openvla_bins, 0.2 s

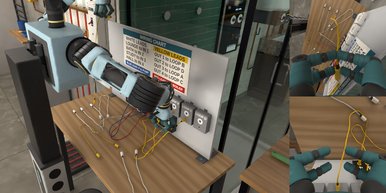R 86 157 1120, 2 86 51, -62 -38 68, 24, tips 19 -20 110, 19 20 109, -19 20 109, -19 -20 109. L -227 -436 1332, 3 88 47, 45 -43 78, 0, tips 19 4 107, 19 -5 108, -19 -11 107, -19 11 107. Base. Camera 884, 1 -87 -49

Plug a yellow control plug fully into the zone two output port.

128 128 128 128 128 128 56 128 128 128 128 128 128 128 128 128 128 128 128 128 126 127 128 128 128 0 128 128 128 128 128 128 128 128 128 128 128 128 128 128 128
